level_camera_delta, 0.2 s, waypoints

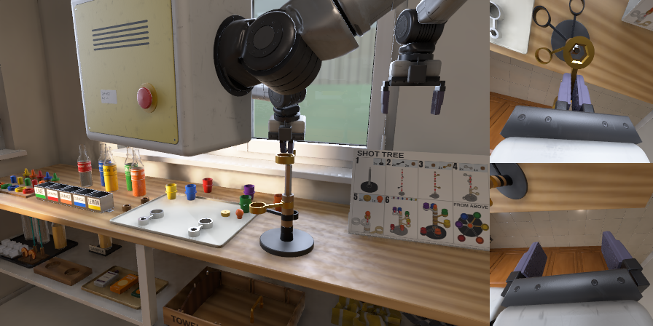R 374 56 754, 0 100 0, 96 0 -28, 94. L 118 188 900, 6 97 24, 97 0 -25, 7. Base. Camera 1294, 0 23 97, 100 0 0

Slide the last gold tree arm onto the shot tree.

R501500500500501500500 L499539500500500500493 B500500500
